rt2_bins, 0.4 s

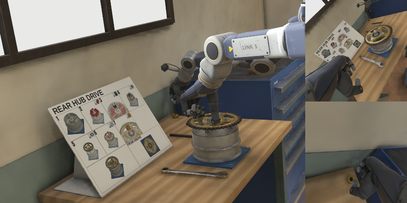R 678 -499 67, 18 13 -98, 53 -85 -1, 14, tips 17 26 106, 17 68 107, 6 43 74, -10 40 66, -22 39 59. L 394 219 202, 0 0 -100, -76 65 0, 15, tips 18 -26 106, 17 -68 108, 6 -43 74, -10 -40 66, -21 -39 60. Base. Camera 171 1263 544, 32 -92 -24, -95 -29 -12

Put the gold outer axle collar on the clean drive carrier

0 131 122 125 127 127 120 216 128 128 128 128 128 128 128 128 128 128 128 128 128 128 128 128 128 128 128 128 128 215 128 128 128 128 128 128 128 128 128 128 128 128 128 128 128 128 128 128
